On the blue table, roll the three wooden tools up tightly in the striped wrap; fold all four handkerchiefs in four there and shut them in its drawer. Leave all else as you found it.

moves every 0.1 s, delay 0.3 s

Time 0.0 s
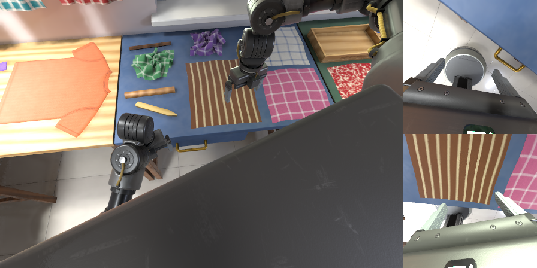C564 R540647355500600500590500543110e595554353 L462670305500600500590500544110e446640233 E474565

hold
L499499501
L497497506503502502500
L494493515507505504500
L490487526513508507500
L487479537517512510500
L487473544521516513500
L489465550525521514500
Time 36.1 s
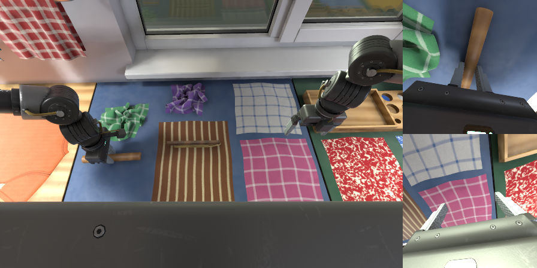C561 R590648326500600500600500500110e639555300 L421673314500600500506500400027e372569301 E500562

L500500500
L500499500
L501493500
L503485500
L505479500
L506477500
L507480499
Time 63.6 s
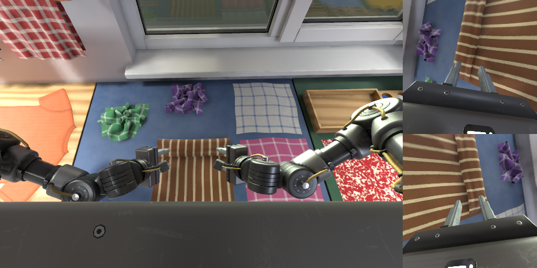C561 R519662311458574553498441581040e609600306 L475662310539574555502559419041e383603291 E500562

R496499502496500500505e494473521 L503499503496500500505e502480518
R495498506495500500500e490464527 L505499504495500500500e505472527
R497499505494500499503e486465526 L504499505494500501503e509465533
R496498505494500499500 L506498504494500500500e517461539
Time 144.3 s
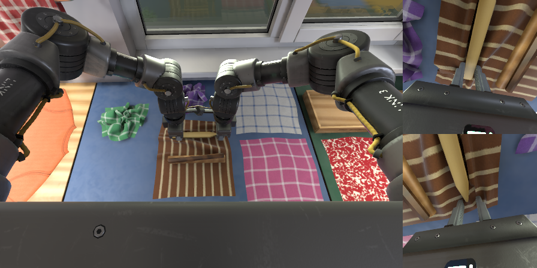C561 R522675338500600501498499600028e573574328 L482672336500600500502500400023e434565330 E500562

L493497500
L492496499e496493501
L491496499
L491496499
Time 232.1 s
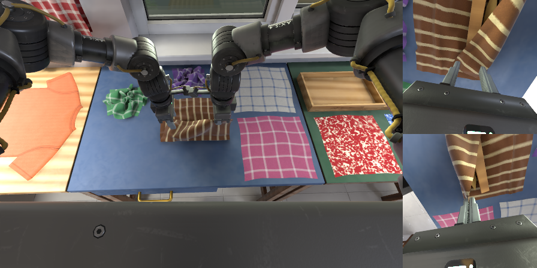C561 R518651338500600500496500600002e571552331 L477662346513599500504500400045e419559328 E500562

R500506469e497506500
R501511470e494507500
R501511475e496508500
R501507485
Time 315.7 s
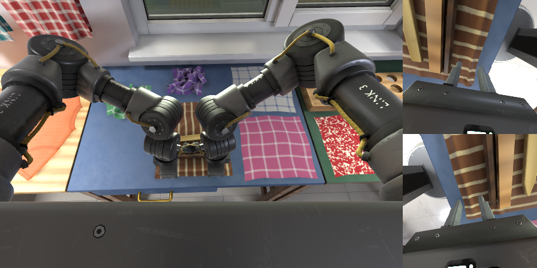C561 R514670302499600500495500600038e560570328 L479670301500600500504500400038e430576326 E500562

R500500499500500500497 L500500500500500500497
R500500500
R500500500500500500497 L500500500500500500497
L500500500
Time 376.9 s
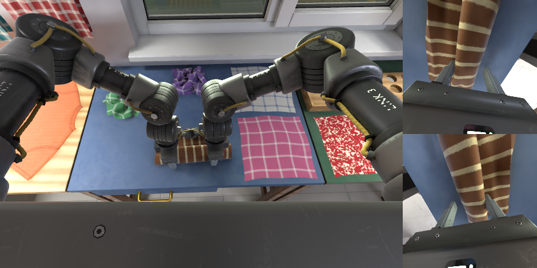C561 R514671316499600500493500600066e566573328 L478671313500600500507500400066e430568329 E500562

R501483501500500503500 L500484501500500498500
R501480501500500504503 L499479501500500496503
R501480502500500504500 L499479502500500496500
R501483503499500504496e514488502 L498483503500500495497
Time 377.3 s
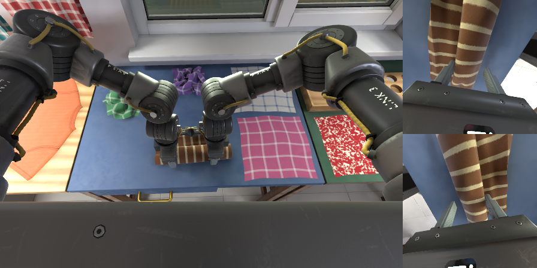C561 R514669317499600500493500600066e567572328 L478669314500600500507500400066e430565329 E500562

R502488508499500507496e524490501 L497488507501500492496
R505492514499500511500 L494492513501500489500
R508495520499500514500 L491495520501500486496
R508495524499500516496 L489496525501500484500
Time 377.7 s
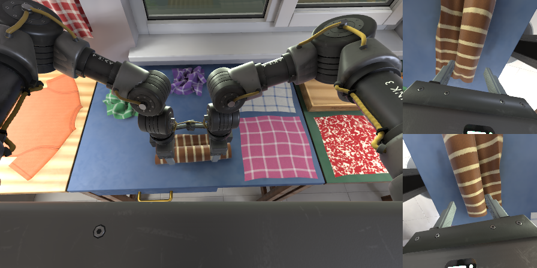C561 R514662317494600500493499600069e572567329 L478662315506600500507500400069e424560329 E500562

R508496524499500515500 L489496524501500485496
R507497520499500512500 L491497519501500488496
R504498512500500508500 L495498511501500493500
R502500505500500503496 L499499504500500497500
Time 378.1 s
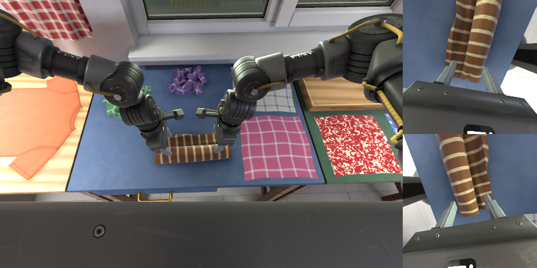C561 R516659324476597499493500600064e589567327 L475659322523597502507500400059e405560324 E500562

hold
R500500500500500500496 L500500500500500500496
hold
hold
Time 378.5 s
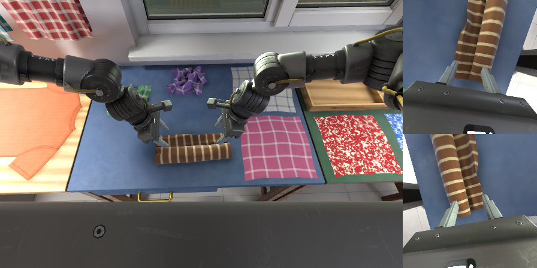C561 R518658330465594498493500600056e599568324 L473658327534594502507500400055e395562320 E500562

hold
R498502502498499494496 L503502502497500506496e518493510
R495503504496499487500 L505503505494500512500
R492503506495499483496 L507504507492501516496
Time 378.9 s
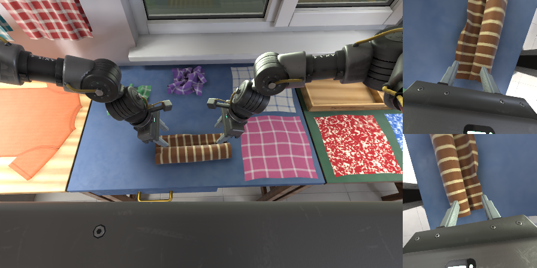C561 R518658330465594498493500600052e599568324 L473658327534594502507500400051e395562320 E500562

R492504507494499482500 L507504507492501517500
R492504506495499483496 L507503506493501516496
R493504504496499485500 L507503504494501513500
R494504501497499490496 L506505502496500510496
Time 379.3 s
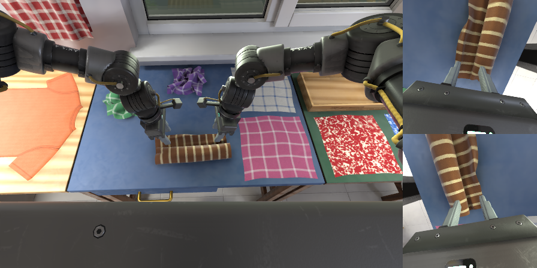C561 R516660331481598493492506600044e587566328 L474660329519598494506493400043e407559325 E500562

R494504500498499494500 L506506500497500506500
R495506498499500497496 L506507498499500503496
R496508496 L505508496
R497509494501500500496 L503508495500500500496
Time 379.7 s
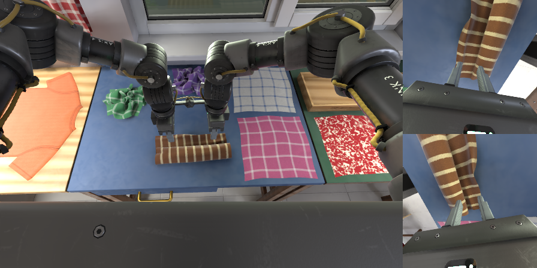C561 R514661333498599487493513599036e568564330 L477661330503599487508487401035e424558329 E500562

R497509494 L503509495e505504500
R498510494500500500496 L502510495500500500496
R499511496 L502511495
R500512497500500500496 L501511496500500500496
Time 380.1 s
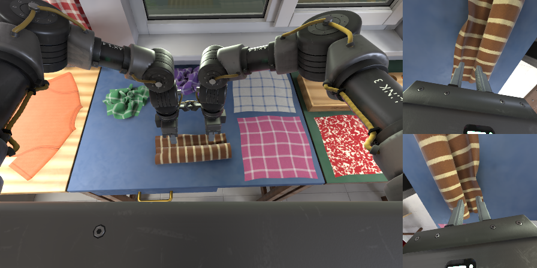C561 R512664331500599487493513599028e564566329 L479664329501599486508486401027e428560330 E500562

R500512498 L500512497
R500512497500500500496 L500512498500500500496
R500512498 L500512498
R500511499500500500496e496504499 L501511499500500500496
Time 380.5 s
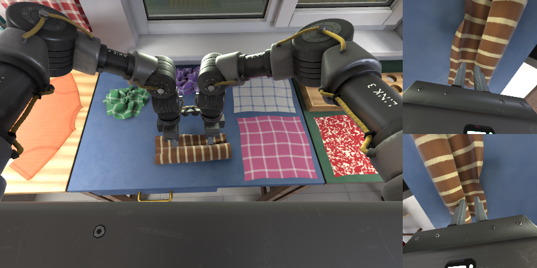C561 R512669330500599486493514599020e563570329 L479669327501599486508486401019e430563329 E500562

R500509499 L500509499
R500505499500500500497 L500506499500500500497
hold
R500502499500500500497 L500501499500500500497
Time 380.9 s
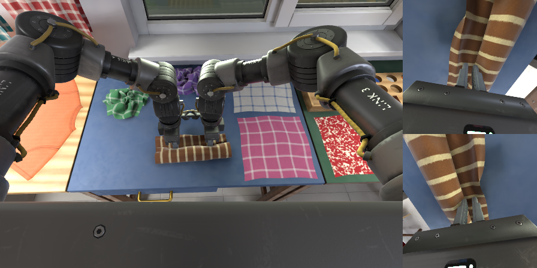C561 R512674329500599486493514599012e562572328 L479673327501599486508486401011e431566329 E500562

hold
L499501500
hold
R500501500500500500508 L499501501500500500508
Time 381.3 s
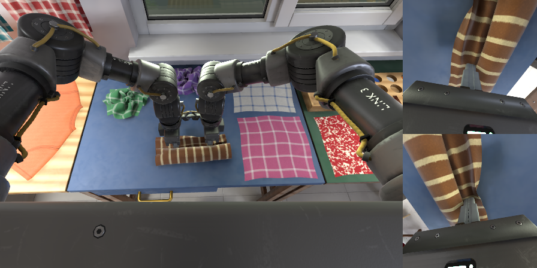C561 R512674329500599487493513599000e561573328 L480674327501599486508486401000e431567329 E500562

R500501501 L500501502
R500501503500500500511 L499500503500500500512
R500501504 L499500504
R500501504500500500506 L499500505500500500518
R500501504 L500500504
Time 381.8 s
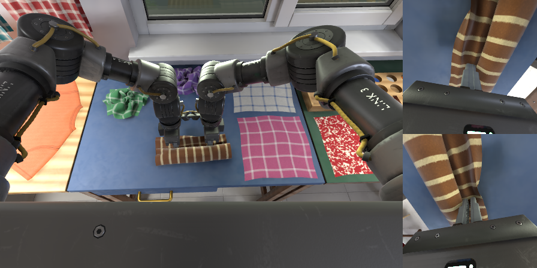C561 R512674330500599487493513599011e561573328 L479674327501599486508486401000e431568329 E500562

R500501504499500500506 L500500504500500500524
R500501504 L500500504
R500501505500500500507 L500501504500500500507
R500501505 L500501504
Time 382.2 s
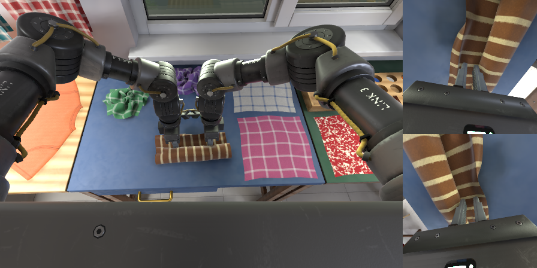C561 R512674331500599487493513599022e561572328 L479674329501599486507486401021e431567329 E500562

R500501504 L500501504
R501501503
hold
hold
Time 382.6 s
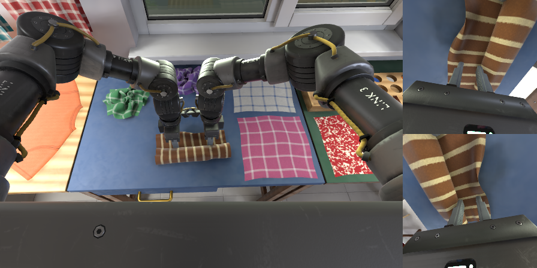C561 R511673332500599487493513599029e561572328 L479674330501599486508486401030e431567329 E500562

hold
R500497503 L500497503500500500497
R500492506 L499492505
R497488508501500502497 L497487508502500499500
R495485508503500505500 L495486508504500497500
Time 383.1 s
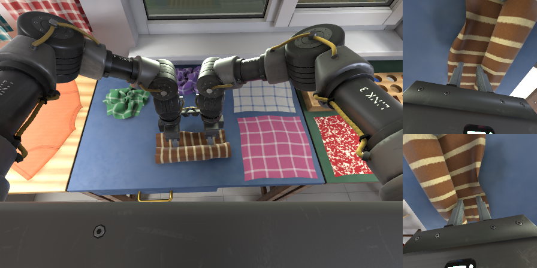C561 R511673333500599487493513599029e561572328 L479673331501599486508486401030e431567329 E500562

R492484508506500508500 L492485508507500494500
R490484508508501511500 L490486507508500492497
R489486508507501511500 L489487507508499492500
R491489506506501509500 L491491506507499494500e473492495
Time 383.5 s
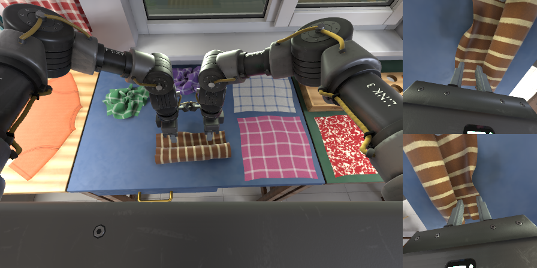C561 R510669336496599489492511599030e562569329 L478669333504599490507490401027e428564329 E500562

R495494504 L495494504e485495497
R498498501501500502500 Le495497499
R500499500500500501500 L501500500500500499500
hold
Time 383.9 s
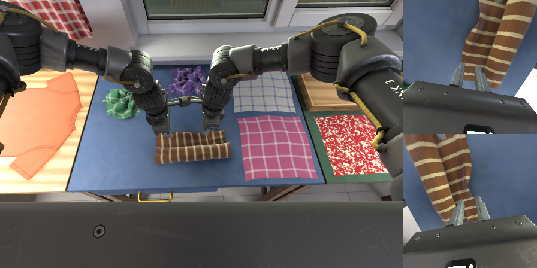C561 R507664338483599499493500600027e571567329 L474664336513599501508500400024e416560327 E500562

L500501500500500500500
hold
R498503499500500499500 L498503500500500503500
R495507497500500497500 L496508500500500507500
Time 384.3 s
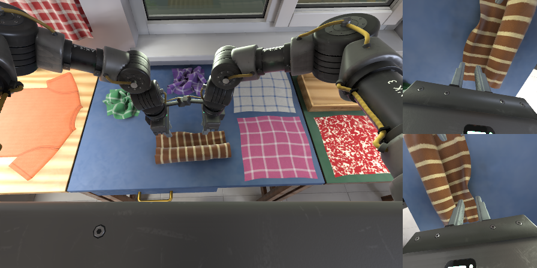C561 R506663339482598499493500600027e572567329 L474664336514599501508500400024e414560327 E500562

R492510495500500495500 L496513501499500509497
R491512494501500495500 L496516501499500509500
R493512496501500496500 L496515500500500507500
R496512497 L497512500500500504500
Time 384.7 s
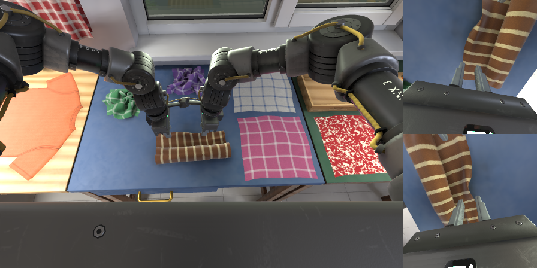C561 R505665338485599499493500600027e570568329 L473666336508600501507500400024e417560328 E500562

R498511499 L499510500
R500511499 L500509500
R500509500 L500508500
R500507500 L500506500
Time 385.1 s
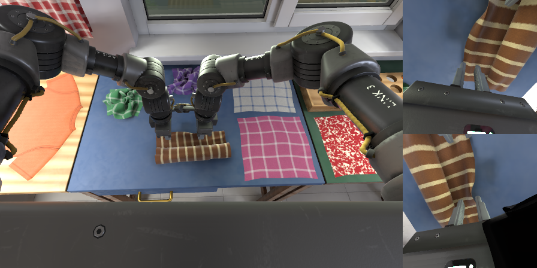C561 R503670336489599500493500600027e563571328 L472672337501600500508500400021e424564329 E500562

R499505500500500500496 L500504499500500500497
L500502498
R500501500 L500502498500500500496
R500500500500500500496 L500502497500500500496
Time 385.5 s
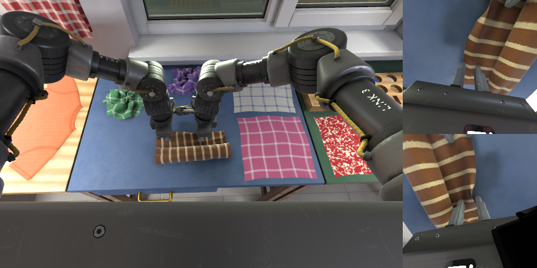C561 R502673336489599500493500600027e562574328 L472675337501600500508500400021e424566328 E500562

L500502497500500500496
R500500500500500500496
L500502497500500500497e503498501
R500500500500500500496 L500502496e503498501
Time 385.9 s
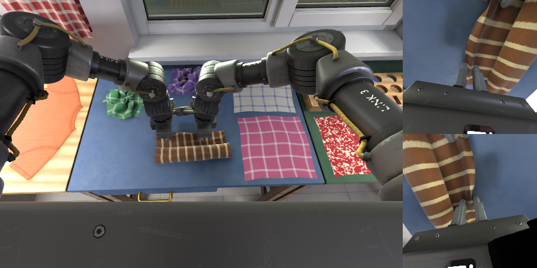C561 R502674336489599500493500600019e562574327 L472675336500600500508500400013e424566328 E500562

L500502496499500500497e500500500
R500499501500500500497
L499502499500500500497
R500500500500500500497
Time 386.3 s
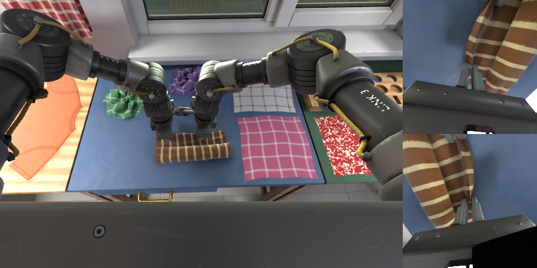C561 R502674336489599500493500600011e562574328 L472674335500600501508501400004e425565329 E500562

hold
hold
hold
R501494503500500501497 L499493499499500499506
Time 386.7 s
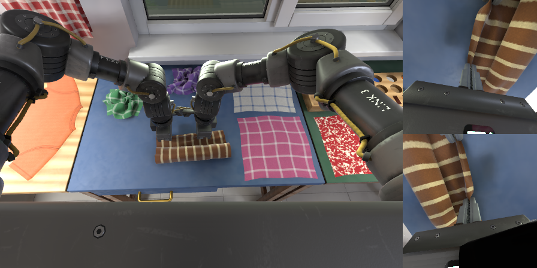C561 R502673336489599500493500600003e562574328 L472674335500600501508501400002e425566329 E500562

R501487504500500502500 L500484498500500498500
R501480500500500503500e511486504 L500477496500500497500
R501478492500500503506e513485504 L501477491500500496500
R502478485500500503500e516487503 L501478487500500495500
R503481482499500503500e516491502 L501482483500500495500
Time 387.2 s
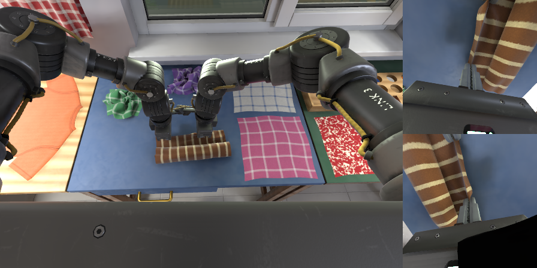C561 R503671337488599500493499600002e564572328 L472672335502600500508500400002e423564328 E500562

R503485480499500504500e516494501 L502486481500500495500
R502490479499500504500 L502491479500500495500
R502495477499500504500 L502496478500500495500
R502500477499500504500 L501500479500500495500
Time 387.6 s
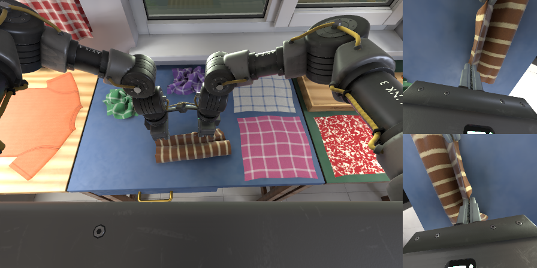C561 R503663332483599500493499600003e569568329 L472663330508600501508500400002e417559328 E500562

R502504480500500503500 L501504480500500496500
R502507482500500503500 L501507483500500497500
R502509486 L501509487
R502511489 L501510490
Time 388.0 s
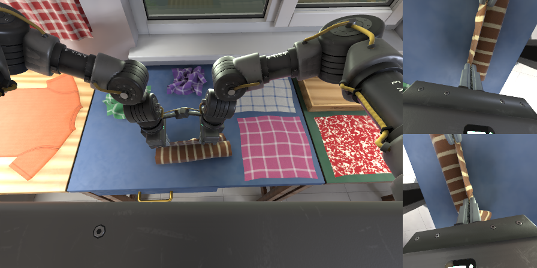C561 R504660324478598499493500600003e575568329 L473661322515599501508500400002e411559326 E500562

R501511493 L500509493
R500510495 L500509496e503506500
Le502503500
hold
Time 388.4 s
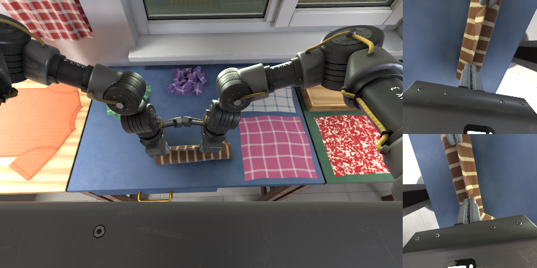C561 R504664318475597499493499600003e577572328 L474664316518598501508500400002e409564325 E500562

hold
L500500499
hold
R500500500500499500509
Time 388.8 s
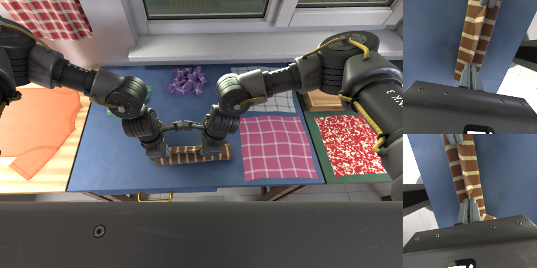C561 R504666317475597499493499600003e577574327 L474666315517598501508500400002e410565325 E500562

hold
R500500500500500500500
R500500500500500500509
hold
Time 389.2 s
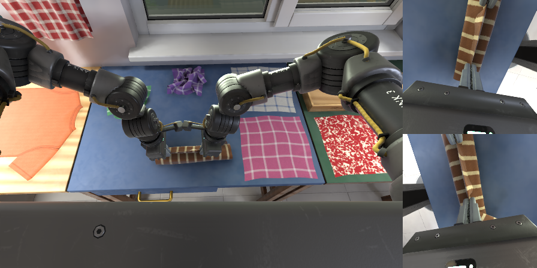C561 R504666317475597499492499600003e577574327 L474666315517598501508500400002e410565325 E500562

R501500500500500500509
R502500500
R505500500
R508500500
R510500500
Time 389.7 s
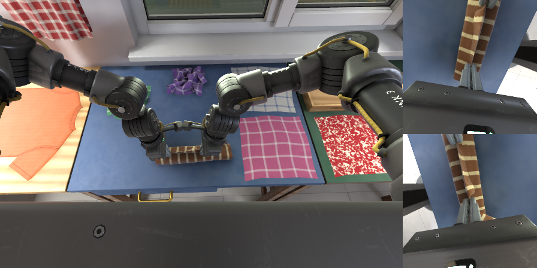C561 R504666317475597499492499600004e577575327 L474666315517598501508500400002e410565325 E500562

R510500500
R510500500
R510500501
R510500501
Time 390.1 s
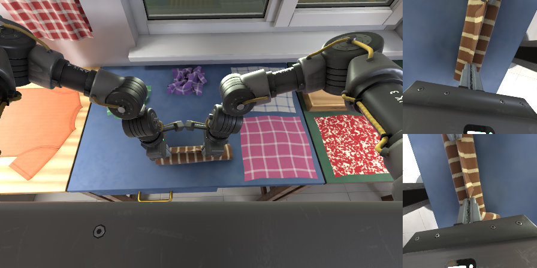C561 R507666317475597499493499600004e580575327 L474666315518598501508500400002e410565325 E500562

R510500500
R510500500
R509500500e505496500
hold
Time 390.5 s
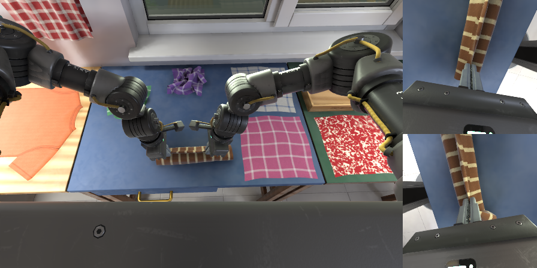C561 R510666317475597499493499600004e583574326 L474666315518598501508500400002e410565325 E500562

hold
hold
hold
R504500501500500500500
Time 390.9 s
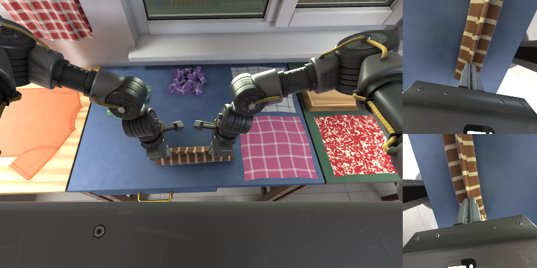C561 R513666317475597499493499600004e585573326 L474666315518598501508500400002e410565325 E500562

R508500501500500501500
R510501501500500502500
R510501501500500502500
R509501501499500502500
R509500501499500502500
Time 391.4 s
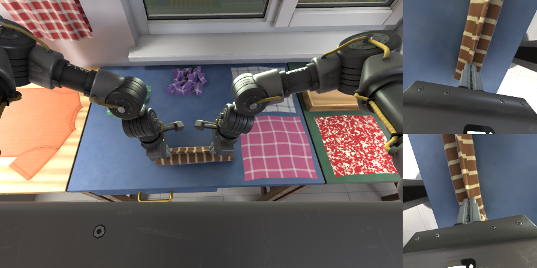C561 R514666317474597499492499600004e587573326 L474666315518598501508500400002e410565325 E500562

R509500500500500502500
R510500500500500503500
R510501500
R510501501500500502500
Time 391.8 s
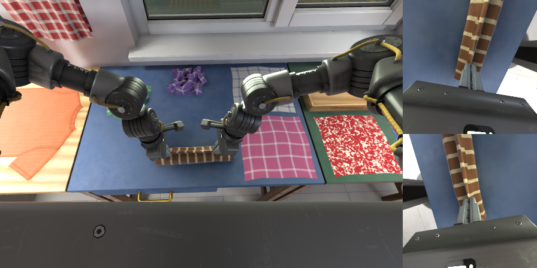C561 R517666318471596498492500600004e593574324 L474666315518598501508500400002e410565325 E500562

R509501500500500502500
R509500500500500502500
R507500500
hold
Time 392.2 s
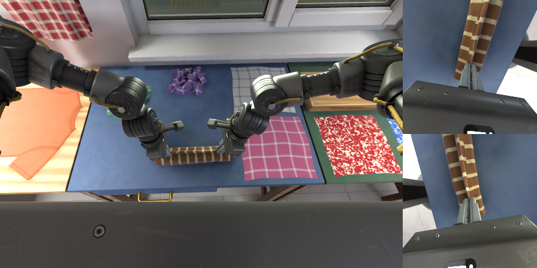C561 R520667318468595498492499600004e599575322 L474666315518598501508500400002e410565325 E500562

hold
hold
R500500501500500500510
R500500502
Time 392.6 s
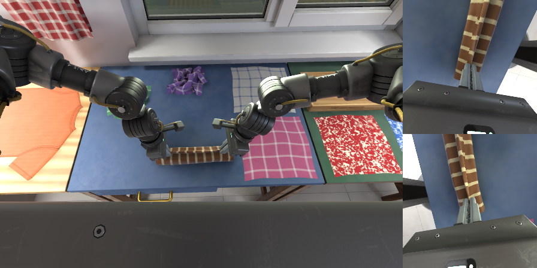C561 R522667318465594498492499600004e602575321 L474666315518598501508500400002e410565325 E500562

R500501503
R500500503499500500516
R499500504
R499500504500500500508
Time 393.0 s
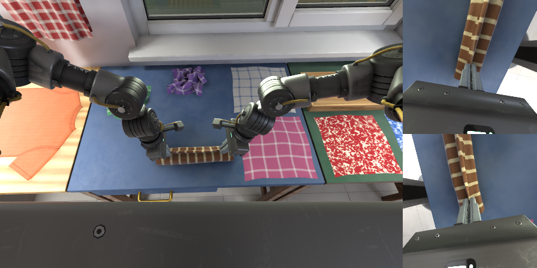C561 R522667318465594498492499600006e603575321 L474666315518598501508500400002e410565325 E500562

R499500504
R499500504
hold
hold
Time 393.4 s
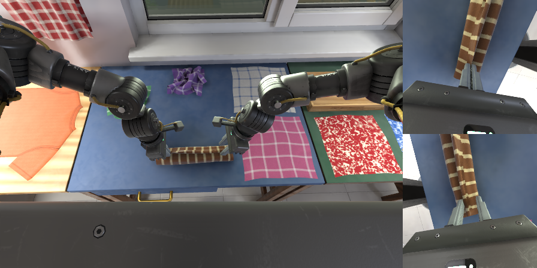C561 R522667320465594497492500600030e602575321 L474666315517598501508500400002e410565325 E500562

hold
R496499499500501498503
R493498497501501496504
R489497495501501495500
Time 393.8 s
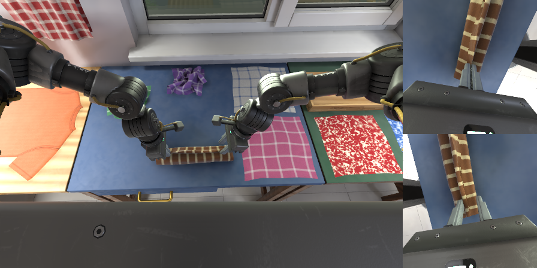C561 R522667321465594498492500600030e602575321 L474666315517598501508500400002e410565325 E500562

R488498495501500494500
R486499495500500493500
R485500494500500492500e462493511
R486500494500500492500
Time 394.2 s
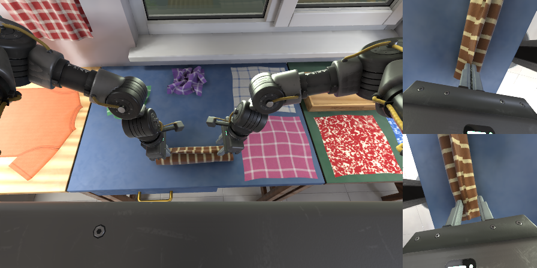C561 R519666320470595499494499600034e597574323 L474666315517598501508500400002e410565325 E500562

R489499494501500493500
R494499493
R498499491
R501499491
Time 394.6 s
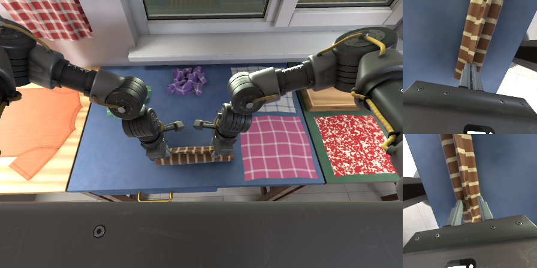C561 R514666318480598499493500600034e584572327 L474666315517598501508500400002e410565325 E500562

R501498491
R500499491
R499499492
R500500493
